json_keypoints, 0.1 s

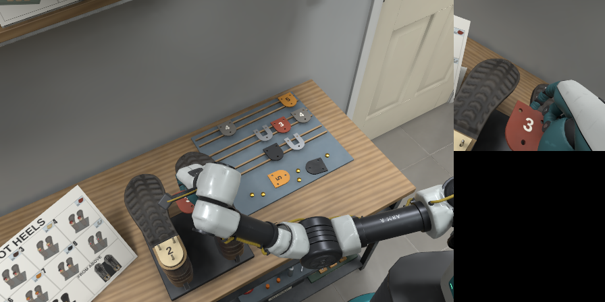R 655 -247 1108, 15 7 -99, 42 -91 0, 42, tips 16 9 122, 16 87 121, 6 45 63, -10 42 56, -22 42 51. Base. Camera 516 237 1956, 4 -59 -81, -100 3 -7
{"arm": {"points": [637.0, -255.5, 1226.3, 642.0, -219.1, 1108.0, 668.1, -274.9, 1108.0], "thumb": [15.7, 9.3, 121.8], "index": [15.5, 86.9, 121.3], "middle": [6.3, 44.7, 62.9], "ring": [-10.1, 42.1, 56.4], "little": [-21.9, 41.7, 51.1]}, "base": [0.0, 0.0, 0.000]}

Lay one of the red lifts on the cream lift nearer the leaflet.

{"arm": {"points": [640.3, -199.8, 1204.2, 648.4, -169.8, 1086.0, 668.1, -211.8, 1085.9], "thumb": [15.5, 17.6, 120.6], "index": [16.3, 74.7, 120.6], "middle": [6.3, 44.7, 62.8], "ring": [-10.3, 41.9, 56.6], "little": [-21.2, 41.0, 51.2]}, "base": [0.1, 0.0, 0.000]}
